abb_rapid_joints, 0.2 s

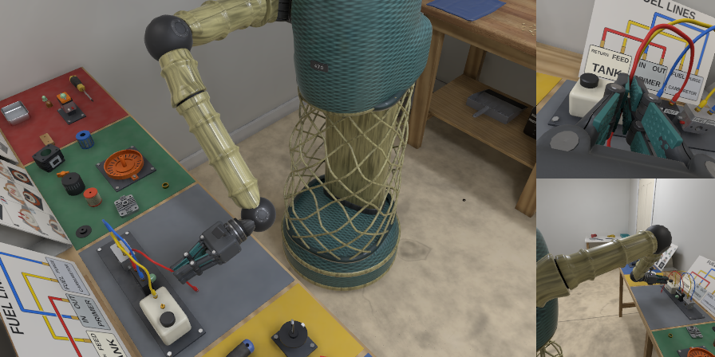R joints 105 1 43 90 32 85 -46, 925 43 114, 92 -34 -19, -35 -94 0, 5. Torso joints 704. Camera 1274 617 1039, -55 -44 -71, -56 82 -8
MoveAbsJ [105.4,0.9,43.1,89.8,32.3,85.0,-45.7], vmax, fine, tool0;
g_MoveTo 4.7;
Set_torso [704.4];

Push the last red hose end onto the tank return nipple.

MoveAbsJ [104.1,-2.0,45.0,88.0,37.9,91.6,-45.7], vmax, fine, tool0;
g_MoveTo 6.1;
